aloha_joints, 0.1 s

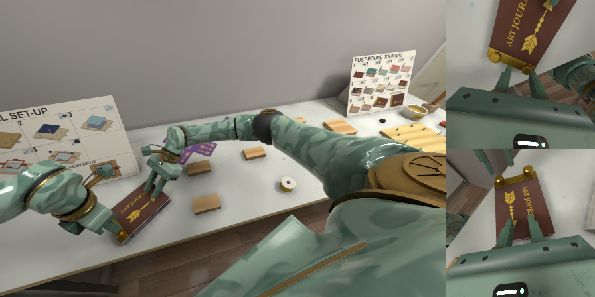R joints 72 23 -90 70 -72 65 -101, 480 7 42, -24 74 -63, 95 31 1, 30. L joints 96 34 -107 111 -123 88 -8, 418 128 78, 1 0 -100, -87 -49 -1, 36. Torso joints 352. Base. Head -34 47. Camera 124 -45 538, 56 -38 -73, -57 -83 0
[1.669, 0.586, -1.876, 1.935, -2.147, 1.530, -0.134, 0.33, 1.264, 0.407, -1.577, 1.230, -1.255, 1.127, -1.756, 0.27, 0.352, 0.000, 0.000, 0.000, -0.600, 0.823]

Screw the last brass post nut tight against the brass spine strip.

[1.617, 0.601, -1.810, 1.911, -2.197, 1.587, 0.265, 0.33, 1.258, 0.396, -1.592, 1.214, -1.269, 1.121, -1.753, 0.27, 0.352, 0.000, 0.000, 0.000, -0.600, 0.823]
